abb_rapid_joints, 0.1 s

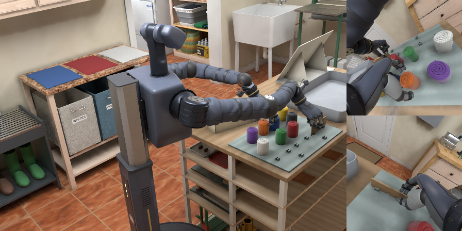R joints 78 8 -84 40 40 -87 116, 743 -199 60, 21 4 -98, 22 -97 1, 13, tips 15 32 125, 24 61 125, 6 61 125, -10 40 66, -21 39 59. L joints 78 21 -87 89 73 -51 10, 556 -51 81, 0 0 -100, -50 87 0, 68, tips 15 -5 124, 24 -88 125, 6 -88 125, -10 -40 66, -22 -39 59. Torso joints 673. Base. Camera -542 -1297 973, 39 80 -45, 87 -48 -9
T_ROB_R: MoveAbsJ [77.7,8.3,-83.7,39.8,39.7,-86.9,116.0], vmax, fine, tool0;
T_ROB_R: g_MoveTo 13.4;
T_ROB_R: Set_thumb [14.7,32.2,124.6];
T_ROB_R: Set_index [23.5,60.6,125.3];
T_ROB_R: Set_middle [6.4,60.7,125.4];
T_ROB_R: Set_ring [-9.6,40.4,65.5];
T_ROB_R: Set_little [-21.4,38.6,59.1];
T_ROB_L: MoveAbsJ [78.3,21.2,-87.4,88.6,73.4,-51.4,9.5], vmax, fine, tool0;
T_ROB_L: g_MoveTo 67.8;
T_ROB_L: Set_thumb [14.7,-5.5,124.1];
T_ROB_L: Set_index [23.6,-88.2,125.4];
T_ROB_L: Set_middle [6.5,-88.5,125.0];
T_ROB_L: Set_ring [-9.7,-40.1,66.0];
T_ROB_L: Set_little [-21.5,-39.0,59.4];
Set_torso [672.9];
Set_base [0.0,0.0,0.0];

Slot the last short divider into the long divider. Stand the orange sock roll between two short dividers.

T_ROB_R: MoveAbsJ [77.7,8.3,-83.7,39.9,39.8,-86.9,116.0], vmax, fine, tool0;
T_ROB_R: g_MoveTo 2.7;
T_ROB_R: Set_thumb [14.7,38.2,124.7];
T_ROB_R: Set_index [23.6,55.6,125.3];
T_ROB_R: Set_middle [6.4,55.7,125.4];
T_ROB_R: Set_ring [-9.7,40.4,65.2];
T_ROB_R: Set_little [-20.8,38.6,58.9];
T_ROB_L: g_MoveTo 57.1;
T_ROB_L: Set_thumb [14.7,-11.5,124.1];
T_ROB_L: Set_index [23.6,-83.2,125.4];
T_ROB_L: Set_middle [6.5,-83.4,125.0];
T_ROB_L: Set_ring [-9.8,-40.1,66.1];
T_ROB_L: Set_little [-21.3,-39.0,59.4];
